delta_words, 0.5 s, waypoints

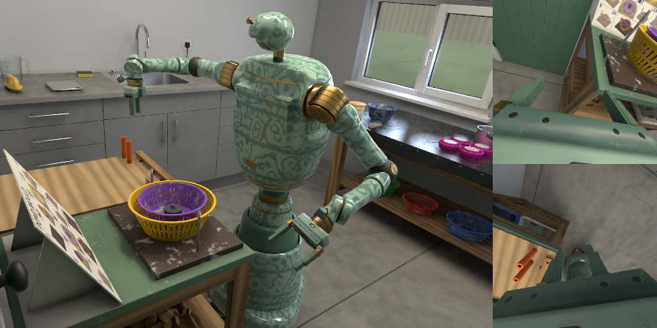R -464 508 1670, -1 100 0, 24 0 97, 42. L 170 643 879, -76 48 -44, -56 -13 82, 110. Base. Camera 677, 4 40 92, 100 -9 0

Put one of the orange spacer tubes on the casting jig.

R right 6 down 17 away 4 cw 2 L right 0 tipaway 0 B500500500
